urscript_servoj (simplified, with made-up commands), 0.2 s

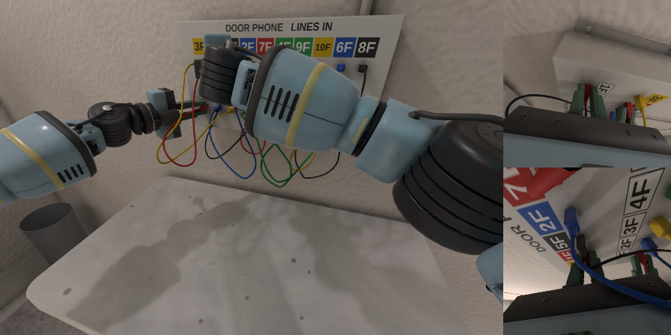R joints 138 -5 -83 54 18 -48 -16, 775 107 1165, 97 25 0, 0 0 -100, 12. L joints 122 37 -78 66 -34 20 29, 792 158 1060, 69 -72 0, 0 0 100, 12. Torso joints 284. Base. Head 2 31. Camera 239 3 1208, 86 3 -51, 3 -100 0
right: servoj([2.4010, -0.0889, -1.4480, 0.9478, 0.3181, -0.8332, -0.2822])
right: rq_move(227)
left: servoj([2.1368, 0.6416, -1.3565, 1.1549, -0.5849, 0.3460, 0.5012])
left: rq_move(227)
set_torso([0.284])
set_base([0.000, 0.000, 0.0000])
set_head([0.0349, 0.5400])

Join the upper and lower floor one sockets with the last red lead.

right: servoj([2.4004, -0.0918, -1.4481, 0.9395, 0.3132, -0.8339, -0.2798])
right: rq_move(255)
left: servoj([2.1367, 0.6368, -1.3575, 1.1505, -0.5864, 0.3359, 0.5014])
left: rq_move(255)
set_base([0.000, 0.000, -0.0005])
